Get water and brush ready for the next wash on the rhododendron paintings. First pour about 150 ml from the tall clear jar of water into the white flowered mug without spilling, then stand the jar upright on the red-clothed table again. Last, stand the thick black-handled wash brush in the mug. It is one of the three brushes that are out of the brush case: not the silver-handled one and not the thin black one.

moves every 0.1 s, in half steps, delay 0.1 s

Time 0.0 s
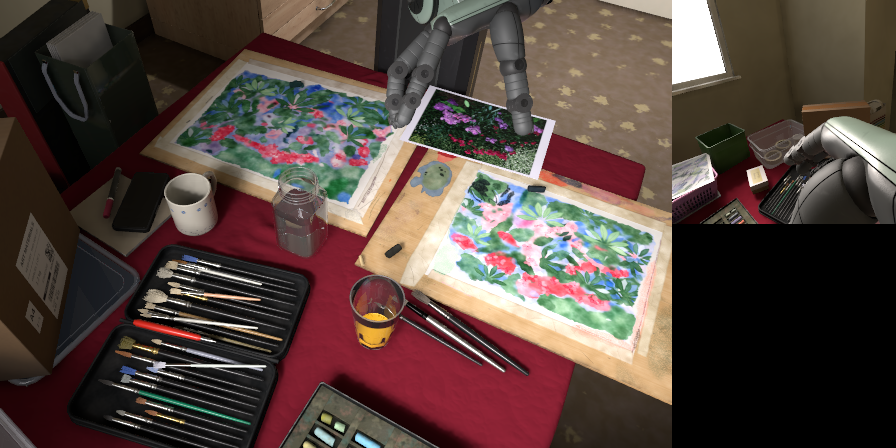C551 R536602371492570429401490501115t519487648i527625649m505626650r484626645e546621477

hold
R497504502504498502500
R492512505511496505500
R487522509518494510500
R482530512526492514500
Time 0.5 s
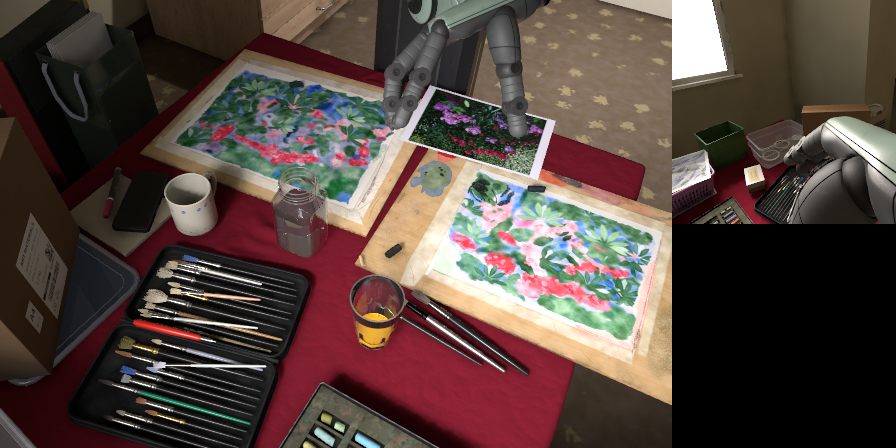C551 R534605372491575434401486497115t519487648i527625649m505626650r484626645e545622478

R480534513530490516500
R478536514533490517500
R478536514533490517500
R478536514532490515500
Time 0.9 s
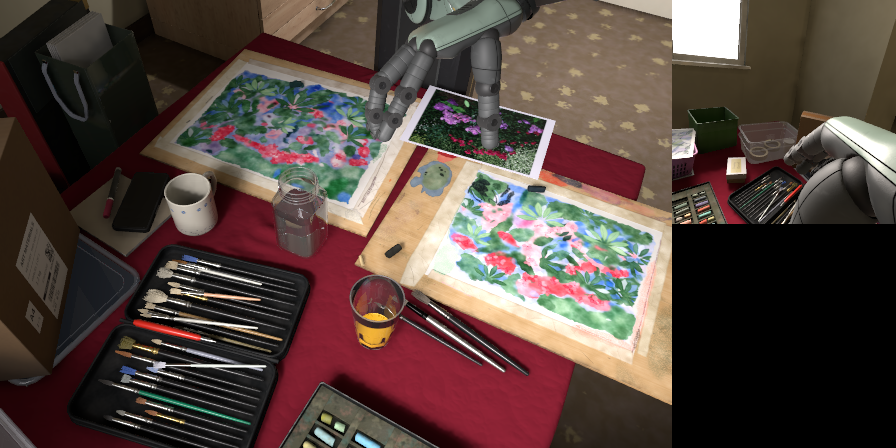C551 R530613376485587453404476485115t519487648i527625649m505626650r484626645e544622478

R478538514532490515500
R478538514533490517500
R480538513531490518500
R480538513531490518500
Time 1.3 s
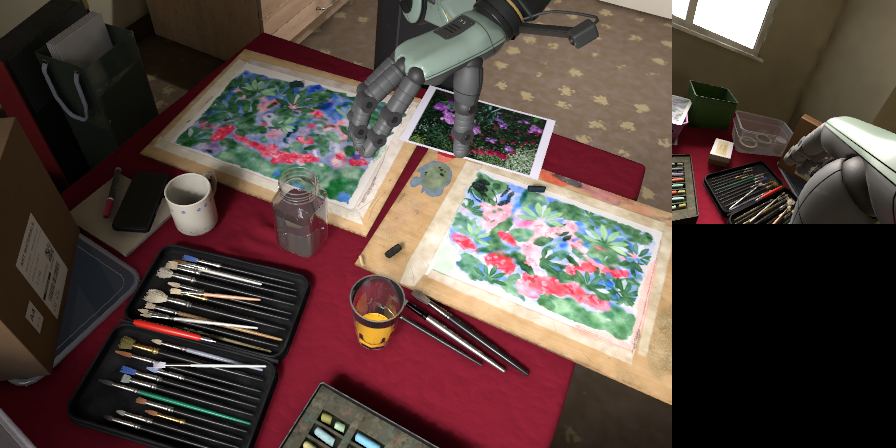C551 R524622380477594474409469471115t519487648i527625649m505626650r484626645e542622479

R480538513533490517500
R480538513532490515500
R480540513530490516500
R478540514531490518500
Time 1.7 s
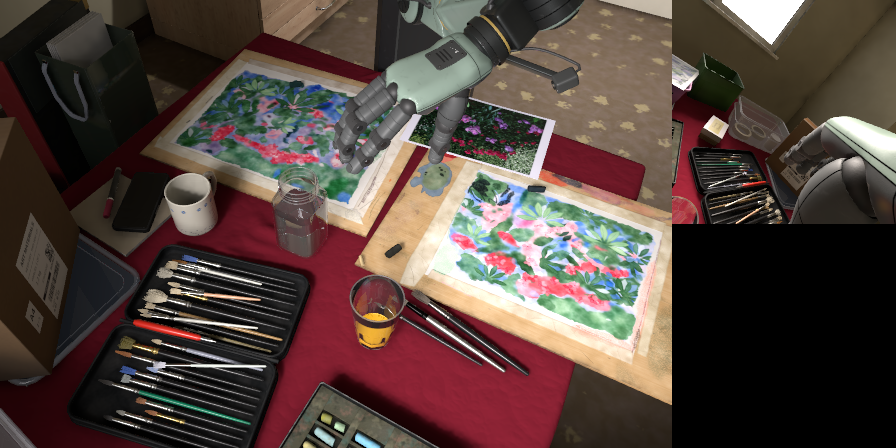C551 R519631384466594494416467456115t519487648i527625649m505626650r484626645e541623480

R478540514533490517500
R481542515532490515500
R481542515530490516500
R479540516531490518500
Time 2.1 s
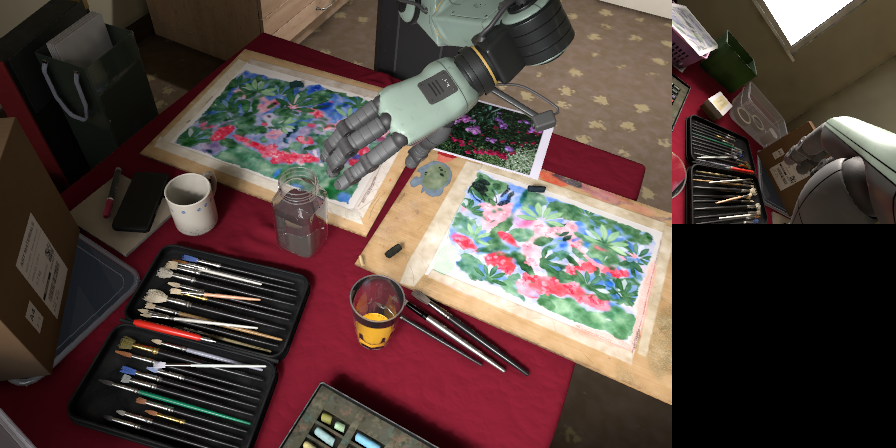C551 R514640388454588514425469442115t519487648i527625649m505626650r484626645e541623481

R481540515533490517500
R480542513532490515500
R480544513532488515500
R479544516530488516500
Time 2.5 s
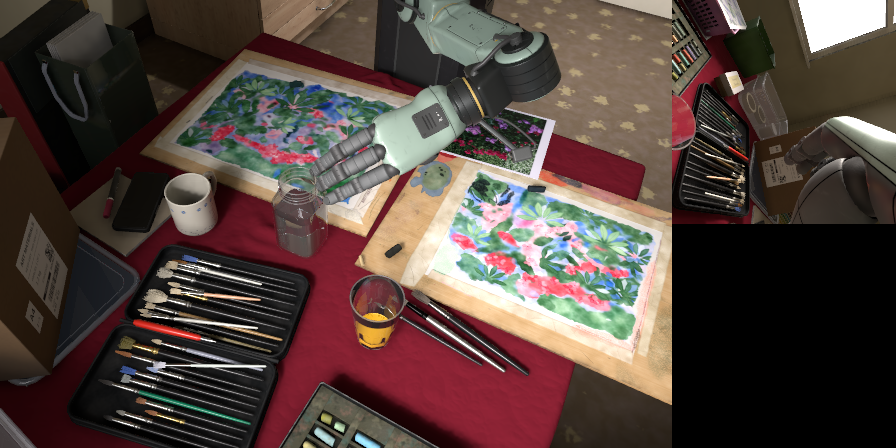C551 R509648392441575530433476429115t519487648i527625649m505626650r484626645e540623481

R479542516530490516500
R480542518532490515500
R479544516530490516500
R479546516530490516500
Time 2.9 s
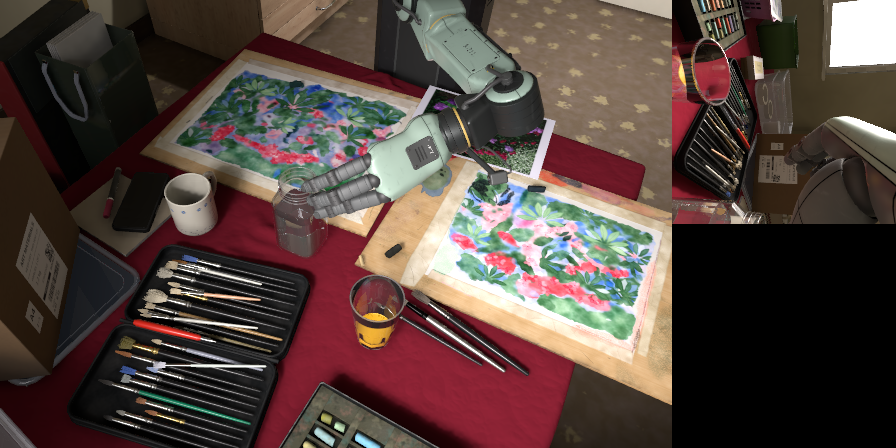C551 R504657396430559541442486420115t519487648i527625649m505626650r484626645e540624482

R479542516530490516500
R484536515528490513500
R487530513521492510500
R489524509515494509500
